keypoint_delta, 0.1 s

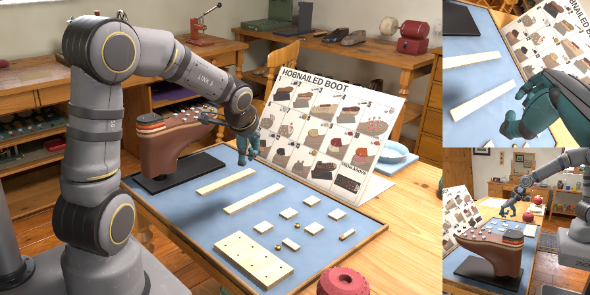R 61 465 877, -2 99 -11, 50 11 86, 13, tips 14 21 90, 14 55 91, 6 37 62. Base. Camera 609, 0 43 90, 100 1 0

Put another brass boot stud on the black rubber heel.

R556544463501501504501500515t500501500i499503500m500500501 B500500500
